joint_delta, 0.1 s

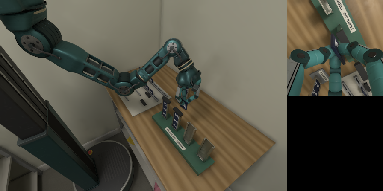R joints 23 42 93 -30 -96 -164, 529 -283 1100, -8 -17 -98, -55 83 -10, 2, tips 0 -7 152, 11 7 152, -6 4 152. Torso joints 753. Base. Camera 191 -587 1551, 29 66 -69, 89 -45 -5

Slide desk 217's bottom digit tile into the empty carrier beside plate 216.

R539504478515537477498t500508495i486492492m514492491 B500500500
